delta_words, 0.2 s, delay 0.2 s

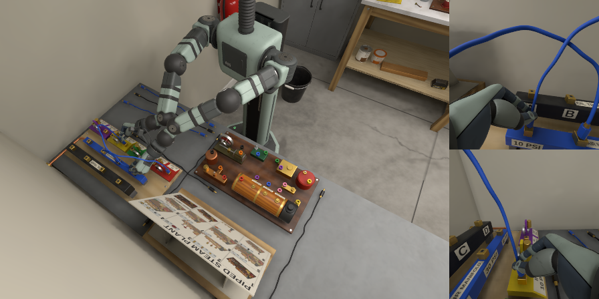R -523 906 616, -62 60 -50, -64 -2 77, 0, tips 14 32 105, 14 46 106, 5 36 54, -9 35 49. L -426 868 440, -80 60 5, 9 3 100, 0, tips 17 -31 105, 14 -45 106, 5 -37 54, -9 -35 49. Base. Camera 994, -4 86 52, 100 5 0

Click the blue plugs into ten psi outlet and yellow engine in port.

R right 2 down 14 near 1 tipaway 1 tipright 1 open 1t501523490i503477490m500501498r500501498 L right 3 down 27 away 4 tipaway 1 cw 1 tipright 2t497491498i502510497m500499501r500499500 B500500500
